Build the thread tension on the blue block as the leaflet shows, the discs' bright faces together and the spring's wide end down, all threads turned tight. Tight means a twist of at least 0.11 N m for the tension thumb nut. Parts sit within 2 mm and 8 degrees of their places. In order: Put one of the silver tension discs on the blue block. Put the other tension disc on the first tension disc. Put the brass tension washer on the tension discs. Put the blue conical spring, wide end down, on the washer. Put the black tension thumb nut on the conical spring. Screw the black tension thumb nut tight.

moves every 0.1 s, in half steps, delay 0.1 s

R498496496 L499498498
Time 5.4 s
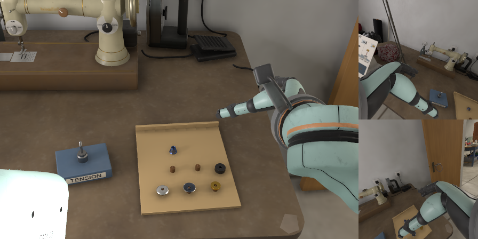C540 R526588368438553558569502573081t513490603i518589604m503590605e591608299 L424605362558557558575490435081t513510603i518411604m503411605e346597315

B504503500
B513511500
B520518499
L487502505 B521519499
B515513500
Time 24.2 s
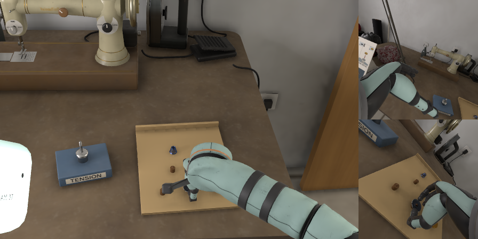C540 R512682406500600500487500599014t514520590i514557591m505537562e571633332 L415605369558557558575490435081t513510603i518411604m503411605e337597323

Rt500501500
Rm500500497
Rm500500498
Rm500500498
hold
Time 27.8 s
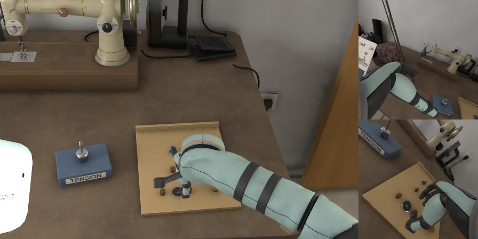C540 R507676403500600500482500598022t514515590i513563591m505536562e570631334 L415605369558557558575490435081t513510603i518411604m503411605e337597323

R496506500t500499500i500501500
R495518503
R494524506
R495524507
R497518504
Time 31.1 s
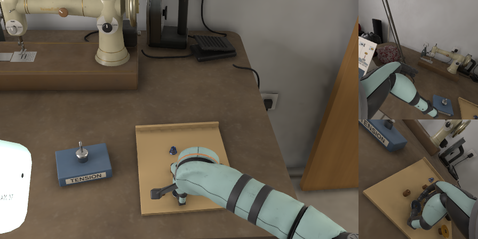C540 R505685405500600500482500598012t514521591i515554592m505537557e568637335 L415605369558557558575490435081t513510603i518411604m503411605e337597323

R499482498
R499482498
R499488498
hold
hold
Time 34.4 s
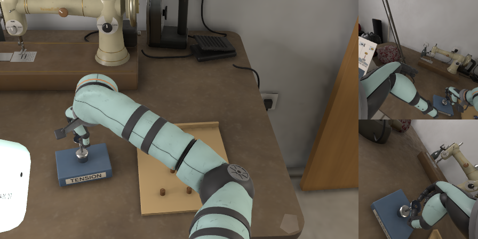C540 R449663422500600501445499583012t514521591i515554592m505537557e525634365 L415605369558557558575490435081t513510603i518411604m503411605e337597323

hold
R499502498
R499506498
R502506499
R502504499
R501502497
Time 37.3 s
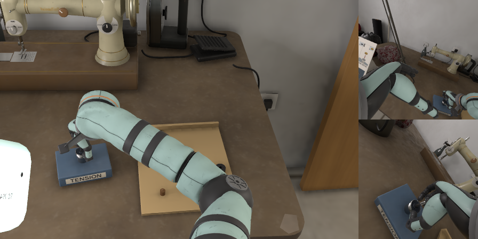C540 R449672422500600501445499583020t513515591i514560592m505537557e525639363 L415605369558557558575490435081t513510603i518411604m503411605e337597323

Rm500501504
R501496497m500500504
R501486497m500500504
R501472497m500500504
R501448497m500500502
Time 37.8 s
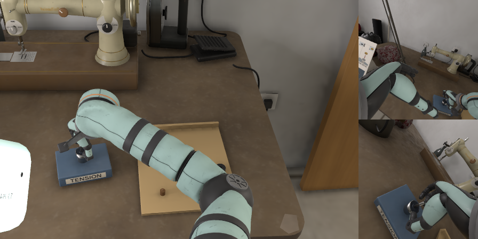C540 R449670422500600501444499583023t513515591i514563592m505537563e525639363 L415605369558557558575490435081t513510603i518411604m503411605e337597323

R504432498m500500499
R504452498
hold
R501496497
hold
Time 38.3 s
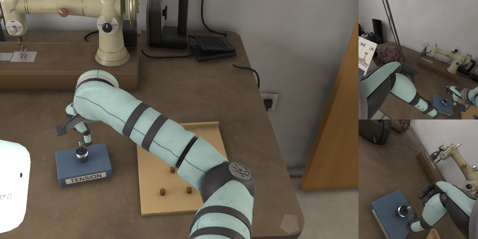C540 R450660422500600501445499583023t513515591i514563592m505537563e525633365 L415605369558557558575490435081t513510603i518411604m503411605e337597323

hold
Rt501499503i500503504m500499503
Rt501493510i501511511m499504518
Rt502483513i502520512m499521535
Rt500479509i504521507m499541536
Rt500482503i505511502m500542524
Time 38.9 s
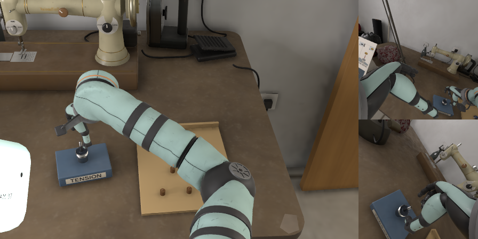C540 R450661422500600501445499583037t514508600i514576603m504540582e525633365 L415605369558557558575490435081t513510603i518411604m503411605e337597323

Rt498490500i505504500m502532508
Ri503502500m501519501
Rt499498500
hold
R504496498t500501500i500496501m500498500
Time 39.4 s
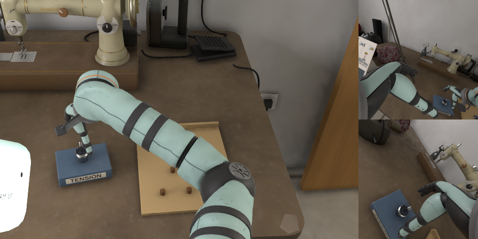C540 R450661422500600501444499583081t513489603i520590604m505589605e525633365 L415605369558557558575490435081t513510603i518411604m503411605e337597323

R531490490510506506500t500507501i500490501m500491500
R566484483523512513500t500512501i500488501m500488500
R588484478532516517500t500515501i500488500m500488500
R596490476538520520500t500513500i500489500m500488500
R599496474541522521500t500512500i500489500m500488500
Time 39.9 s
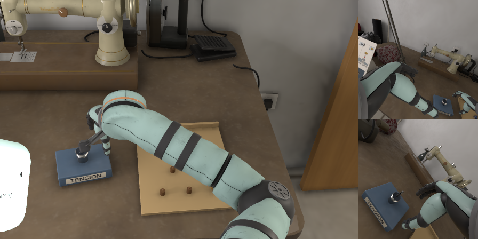C540 R464658419491597520454478586060t513503605i520575605m505576605e541637358 L415604369558557558575490435081t513510603i518411604m503411605e337597323

R601498473537522519500t500513500i500489500m500488500
R608500474519524510500t500505500i500499500m500499500
R616504474497526499500t501517497i500493499m500494498
R619510477484526495500t500501500i500496500m500496500
R620514479477526494500t500506499i500495499m500496499
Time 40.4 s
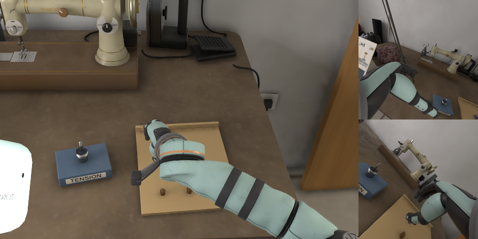C540 R491658413488591540475458587037t513516604i520565605m505566605e566639337 L415604369558557558575490435081t513510603i518411604m503411605e337597323

R614520480467526493500t501519495i499488498m500489498
R606526482458524493500t500499500i500499500m500501500
R591530487458520493500t500494501i500503500m500501501
R574532490461518496500i501506501
R547532491476512497500
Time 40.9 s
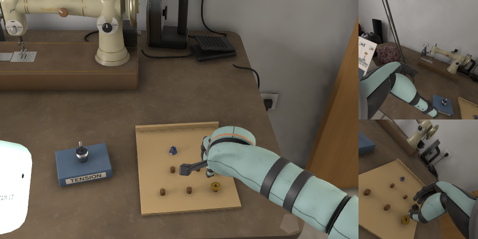C540 R521666408498599511494489599023t513524603i520558605m505560604e576623326 L415604369558557558575490435081t513510603i518411604m503411605e337597323

R522532495
R507522496
hold
hold
R499496498
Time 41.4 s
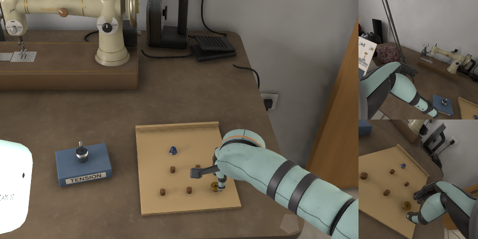C540 R528673406500600501499499600030t513518604i520561605m505561605e576623325 L415604369558557558575490435081t513510603i518411604m503411605e337597323

hold
R499496498
hold
R497496499
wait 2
R496510502
R495526507
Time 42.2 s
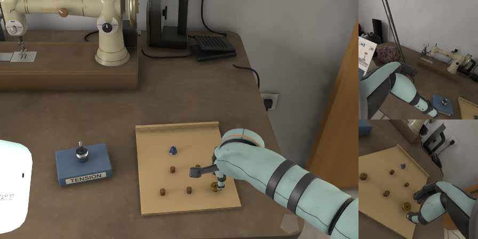C540 R528674407500600501499499600030t513518604i520561605m505561605e576623326 L415604369558557558575490435081t513510603i518411604m503411605e337597323

R494528506
R496522502500500500500
R499510498
hold
R498496496500500500500
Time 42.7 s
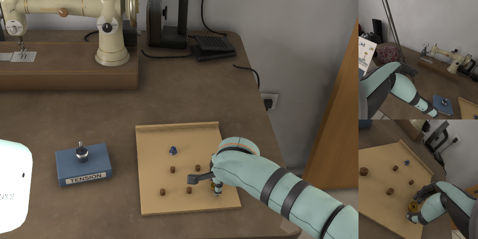C540 R527680408500600500499500600030t513518604i520561605m505561605e575629327 L415605369558557558575490435081t513510603i518411604m503411605e337597323

hold
Rt500502500i500498500m500498500
Rt500504500i500495500m500496500
Rm500496500
Rt500504500i500495500m500496500
Rt500503500i500495500m500496500
Rt500503500i500495500m500496500
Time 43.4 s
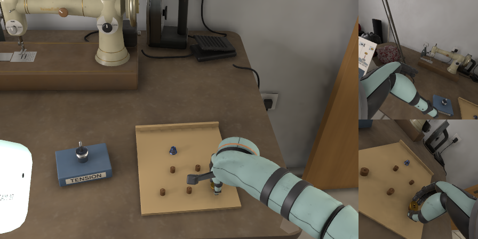C540 R527680408500600500499500600021t513522604i520555605m505556605e575629327 L415605369558557558575490435081t513510603i518411604m503411605e337597323

Rt500503500i500495500m500496500
Rt500499500i500501500m500496500
Rt500502500i499499500m501500500
Rt500504499i499498499m500500499
Rt500506499i499496499m500499499
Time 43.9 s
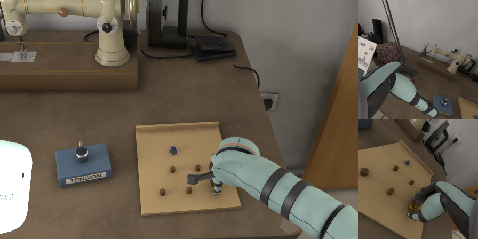C540 R527680408500600500499500600018t513522605i520553606m505553605e575629327 L415605369558557558575490435081t513510603i518411604m503411605e337597323

hold
hold
R499486498
R497474499
R488458499504498500500
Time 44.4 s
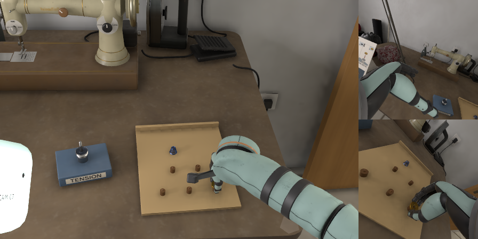C540 R527678408500600500499500600017t513523604i520552605m505554605e575628327 L415605369558557558575490435081t513510603i518411604m503411605e337597323

R475444500512496501500
R450440504526490502500
R428444505539484504500
R417450506543480504500
R413456508546480505500
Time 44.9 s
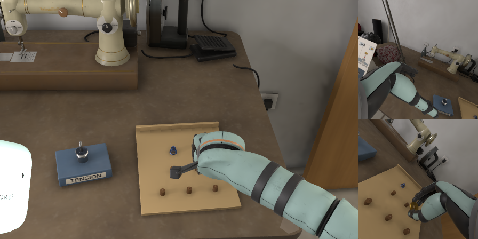C540 R514664410497597523490477597017t513523604i520552605m505553605e574627328 L415604369558557558575490435081t513510603i518411604m503411605e337597323

R404460511543478509500
R394464514536476508500
R391474518517476502500e444542557
R394486518494478497500e434512572
R395492520476478493500e422490583
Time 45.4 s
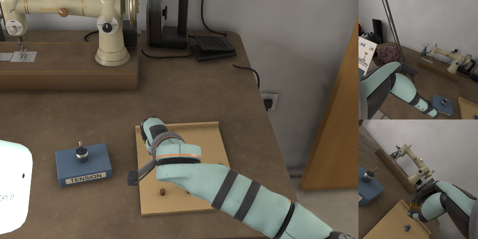C540 R486656415486588546473452583017t513523604i520552605m505553605e565641338 L415605369558557558575490435081t513510603i518411604m503411605e337597323

R396496522466478487500
R398494521461478482500
R401492519460478481500
R413496515465478480500
R427504512470482482500
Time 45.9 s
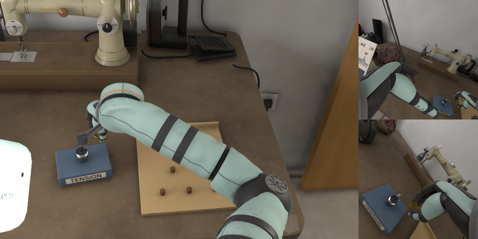C540 R461656420492599515453483587017t513523604i520552605m505553605e539634360 L415605369558557558575490435081t513510603i518411604m503411605e337597323

R454516507481490490500
R479524500495496498500
R495516498
hold
R501498497
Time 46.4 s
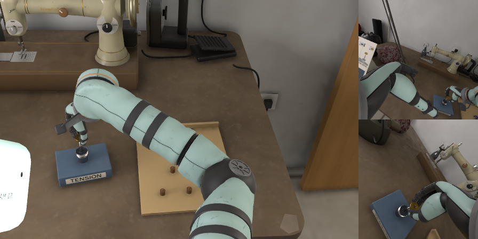C540 R450660422500600500444500583017t513523604i520552605m505553605e525632365 L415605369558557558575490435081t513510603i518411604m503411605e337597323

hold
hold
R499502498
R498506496t502505499i500498500
R498506496
R499504498
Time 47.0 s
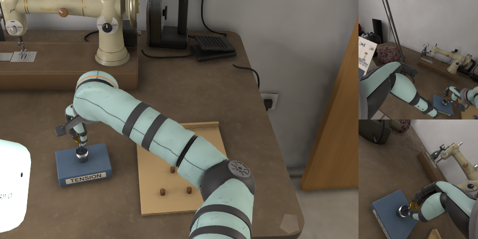C540 R449662422500600500445500583017t513523604i520552605m505553605e525633365 L415605369558557558575490435081t513510603i518411604m503411605e337597323

R501504497
R501504497
hold
hold
hold
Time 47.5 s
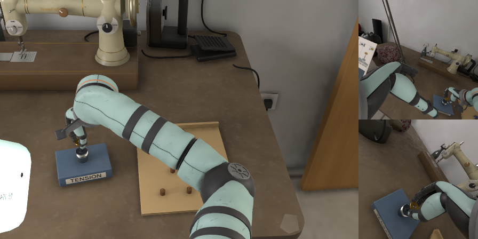C540 R449664422500600500445500583017t514524604i520553606m505553605e525634365 L415605369558557558575490435081t513510603i518411604m503411605e337597323

R501492497
R501488497t499504499
R501488497
R501488497
hold
hold
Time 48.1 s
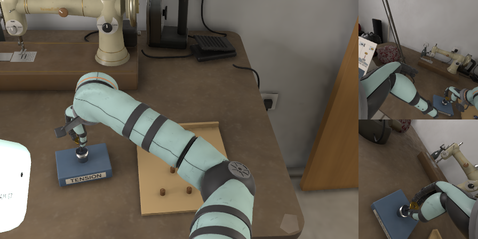C540 R449662422500600500444500583017t513524604i520553606m505554605e525633365 L415605369558557558575490435081t513510603i518411604m503411605e337597323

hold
R499500498
R499504498
R501506497
R501504497
hold
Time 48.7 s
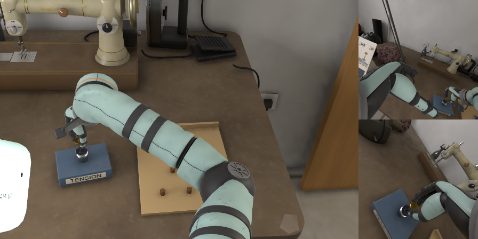C540 R449663422500600500445500583017t513524604i520552606m505554605e525633365 L415605369558557558575490435081t513510603i518411604m503411605e337597323

hold
hold
R501508497
R501518497
R502520499
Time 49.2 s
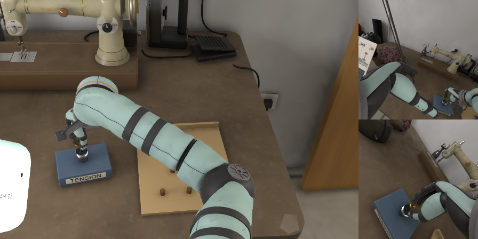C540 R449664422500600500445500583017t513524604i520552606m505554605e525634365 L415605369558557558575490435081t513510603i518411604m503411605e337597323

R499516498
R499508498
hold
R501498497
hold
hold
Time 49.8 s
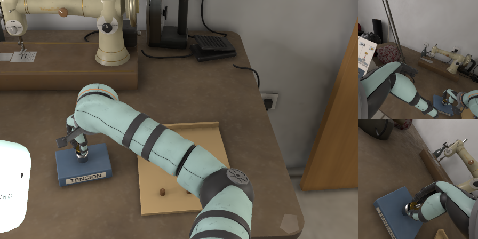C540 R449668422500600500444500583017t513523604i520552606m505553605e525636364 L415604369558557558575490435081t513510603i518411604m503411605e337597323

hold
Rt501502500i500499500m500499500
Rt500499500i500499500m500499500
Ri500501500m500501500
Rt500498500i500502500m500502500
Rt500498500i500503500m500503500
Rt500497500i500503500m500504500
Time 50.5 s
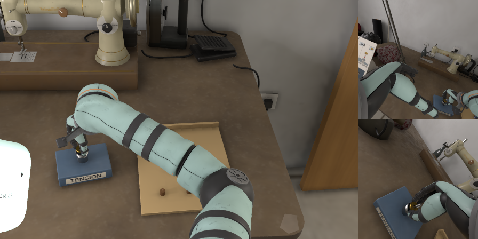C540 R449669422500600500445500583019t513522605i520553606m505554605e525636364 L415605369558557558575490435081t513510603i518411604m503411605e337597323

Rt500496500i500508500m500506500
Rt500497500
hold
Ri500501499
hold
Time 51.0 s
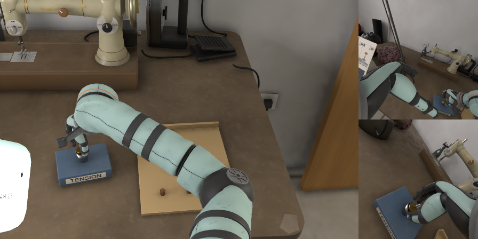C540 R449669422500600500445500583031t513518605i520561606m505561605e525636364 L415605369558557558575490435081t513510603i518411604m503411605e337597323

hold
R501492497
R502484499
R504468500
R512452501503502501500
R513456500
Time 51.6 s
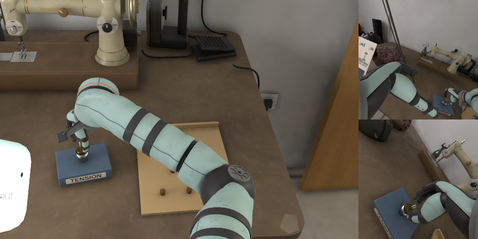C540 R450665422500600500445500583031t513517605i520561605m505561605e525635364 L415605369558557558575490435081t513510603i518411604m503411605e337597323

R508476498
hold
hold
R499498498
R522494502509504504500t500502500
R565490511524514515500t501511498i499496500m500495499
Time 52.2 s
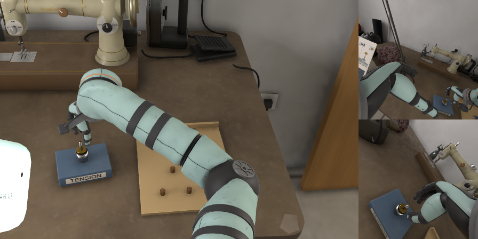C540 R451660422499600501445499584031t513517605i520561605m505561605e526632365 L415605369558557558575490435081t513510603i518411604m503411605e337597323

R597486516533520519500t500503500i500499500m500498500
R607480517535520520500t501508498i499496499m500496499
R609488521525520512500t500497501i500499501m500500501
R609504525503522501500i500500501
R604522528481522494500
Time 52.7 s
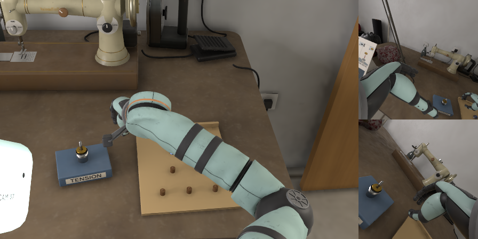C540 R475657428488596527462470588020t513525604i520557605m505558605e549637353 L415604369558557558575490435081t513510603i518411604m503411605e337597323

R597536528469522489500
R584540525467518490500
R567540519470514491500
R544538510480510493500
R521534505
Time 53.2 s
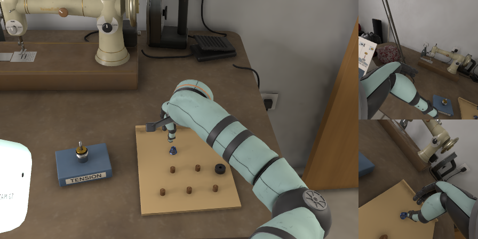C540 R501667435498600503477496597025t513521605i520558606m505558606e552633352 L415605369558557558575490435081t513510603i518411604m503411605e337597323

R507524501499502498500
R501508497
hold
hold
R496508502
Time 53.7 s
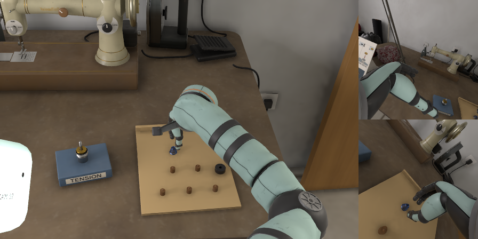C540 R503673436500600500479500598025t513521605i520558606m505558606e552635352 L415604369558557558575490435081t513510603i518411604m503411605e337597323

R494520506
R493524504
R494522501
R497520499
R499516498
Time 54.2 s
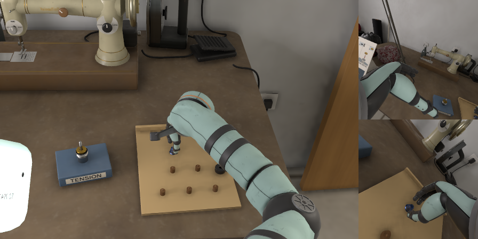C540 R502678437500600500479500598025t513521605i520558606m505558606e550638353 L415605369558557558575490435081t513510603i518411604m503411605e337597323

R501508497
hold
hold
Rt500504500i500496500m500496500
Rt500506500i500493500m500494500
Rm500494500
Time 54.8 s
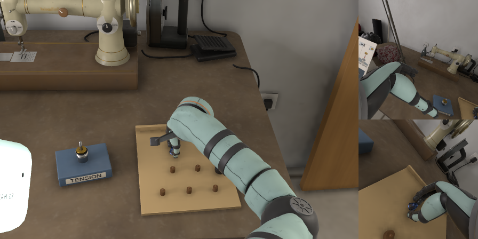C540 R502682437500600500479500598025t513521605i520558606m505558606e549639352 L415605369558557558575490435081t513510603i518411604m503411605e337597323

Rt500505500i500493500m500494500
Rt500505500i500493500m500494500
Rt500500499i500498499m500494499
Rt500500499m500494499
Rt500504499i500495499m500499499
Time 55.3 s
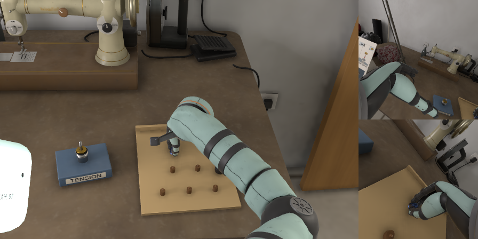C540 R502681437500600500479500598010t513527605i520550606m505548606e549639352 L415605369558557558575490435081t513510603i518411604m503411605e337597323

Rt500508498i500494499m500499499
hold
Rt501507499i499496499
Rm500498499
hold
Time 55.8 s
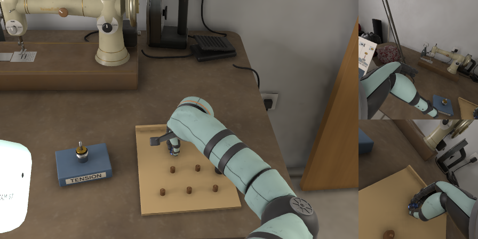C540 R502681437500600500479500598008t512527605i521548606m505548605e549639352 L415605369558557558575490435081t513510603i518411604m503411605e337597323

hold
hold
R499496498500476500500
R499496498500454500500
R499498498501448502500
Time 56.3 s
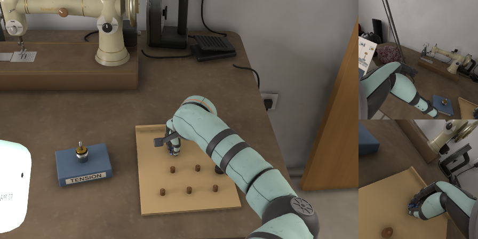C540 R502681437500600500467500594008t512527605i521548606m506548605e549639352 L415605369558557558575490435081t513510603i518411604m503411605e337597323

R499498498501450502500
R501496497500468500500
hold
R499494498
R499492498
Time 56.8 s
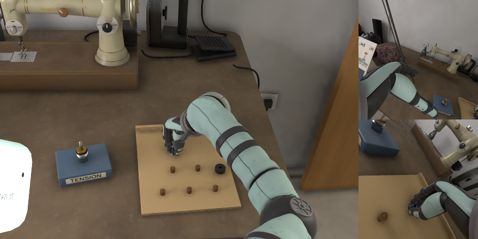C540 R502681437500600500441500581008t513527605i521548606m506548605e549639353 L415605369558557558575490435081t513510603i518411604m503411605e337597323

R499484498
R498472496
R487452493506500503500
R470430487514500509500
R445420477523502517500t502507498i498495498
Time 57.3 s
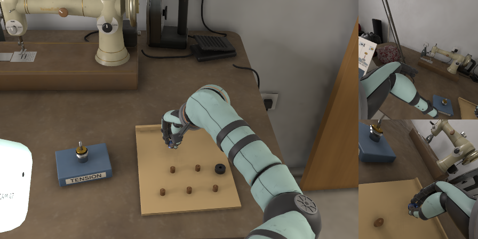C540 R500673436498600503441496581008t513527605i521549606m506548605e550637353 L415605369558557558575490435081t513510603i518411604m503411605e337597323

R420420470533502523500
R401430464530502522500
R390446464517502516500
R377468466495502498500
R374484468473502483500
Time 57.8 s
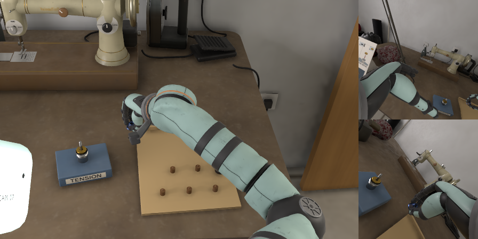C540 R475656429484596524446471579008t513528605i520549606m506548605e551637352 L415604369558557558575490435081t513510603i518411604m503411605e337597323

R385486471464502476500
R403490475468500479500
R440506482482500487500
R474520489
R493516495
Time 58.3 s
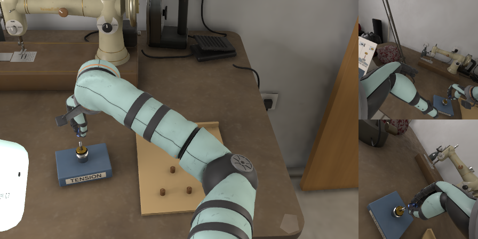C540 R450656422500600500445500583008t513528605i520549606m506548605e526629365 L414605369558557558575490435081t513510603i518411604m503411605e337597323

hold
hold
hold
R503504496
R505514497
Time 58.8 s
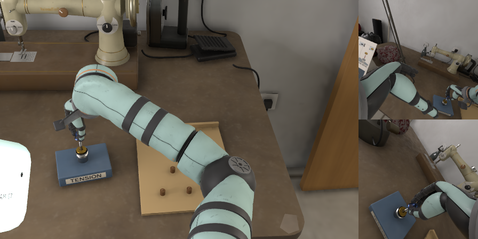C540 R449658422500600500444500583008t513528605i520549606m506548605e525631365 L415605369558557558575490435081t513510603i518411604m503411605e337597323

R504516498
R501512497
R501510497
R501510497
R501510497
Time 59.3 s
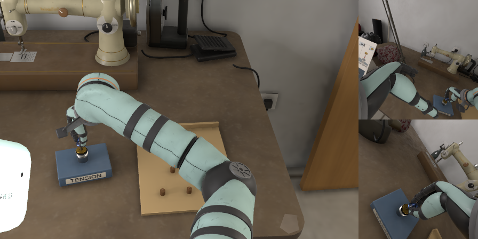C540 R450662422500600500445500583008t513528605i520549606m506548605e525633365 L415605369558557558575490435081t513510603i518411604m503411605e337597323

R501512497
R501512497
R499510498
hold
R502498499
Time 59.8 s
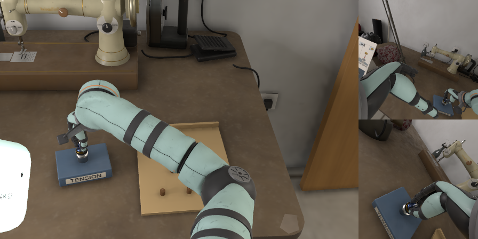C540 R450667422500600500444500583008t513528605i520549606m506548605e525635364 L415605369558557558575490435081t513510603i518411604m503411605e337597323

hold
hold
hold
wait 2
Rt500507498m500499500
hold
